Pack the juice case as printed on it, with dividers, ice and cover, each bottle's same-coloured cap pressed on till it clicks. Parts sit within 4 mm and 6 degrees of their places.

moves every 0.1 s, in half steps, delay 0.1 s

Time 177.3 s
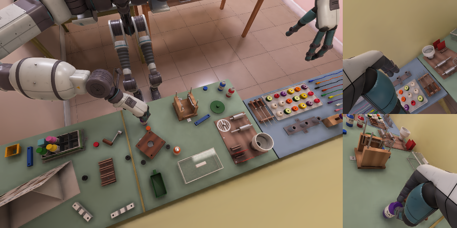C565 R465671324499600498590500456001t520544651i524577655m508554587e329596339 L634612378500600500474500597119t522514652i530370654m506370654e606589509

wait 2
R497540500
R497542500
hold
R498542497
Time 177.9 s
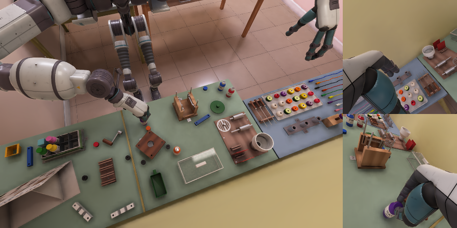C565 R465671325499600498590500456001t520544651i523577655m508554586e329596339 L634612379500600500474500597119t522514652i530370654m506370654e606589509

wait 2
R499526498
R499510498t502501501i501495499
R499508498t500501500i500498500
R497508500t500500499i500501500
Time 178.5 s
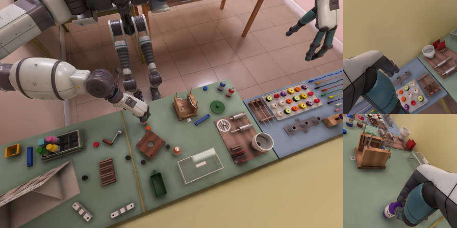C565 R466671324499600499590500456001t520543652i524577655m508554586e329596339 L634612378500600500474500597119t522514652i530370654m506370654e606589510

hold
Rt500499500i500501500
Rt500498501i500501500
Rt499495501i499503500
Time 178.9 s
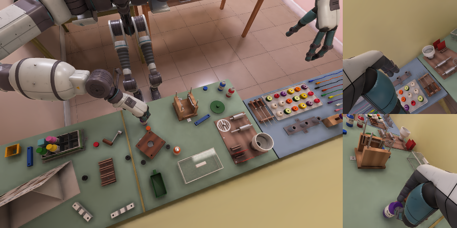C565 R465671324499600499590500456002t520544651i524579655m508554586e329597340 L634612378500600500474500597119t522514652i530370654m506370654e606589510

Rt500489501i499507499m500500502
R500504500t501485502i499507499m500500503
R502484499t502485502i500504500e498488501
R500466500t502493501m500500503e500476503
